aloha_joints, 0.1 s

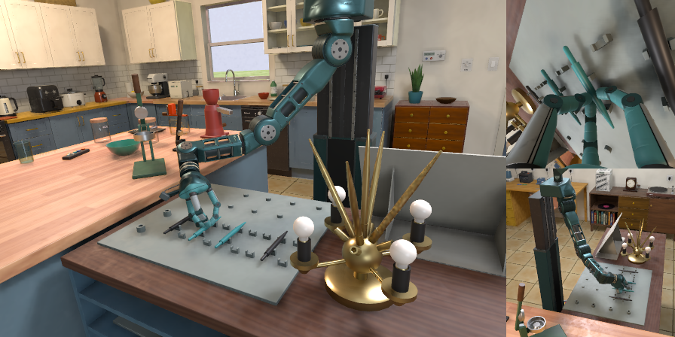R joints 45 39 48 65 -86 110, 534 -223 34, 17 47 -86, -85 -37 -37, 5, tips 0 -6 148, 16 9 153, -7 4 148. Torso joints 743. Base. Camera 1201 335 481, -82 -48 -31, -49 87 -6
[0.791, 0.689, 0.830, 1.136, -1.502, 1.928, 0.03, 0.000, -0.006, 0.148, 0.016, 0.009, 0.153, -0.007, 0.004, 0.148, 0.743, 0.000, 0.000, 0.000]

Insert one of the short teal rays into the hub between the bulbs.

[0.790, 0.685, 0.850, 1.136, -1.510, 1.942, 0.18, 0.001, 0.014, 0.134, -0.025, -0.015, 0.116, 0.020, -0.010, 0.126, 0.743, 0.000, 0.000, 0.000]
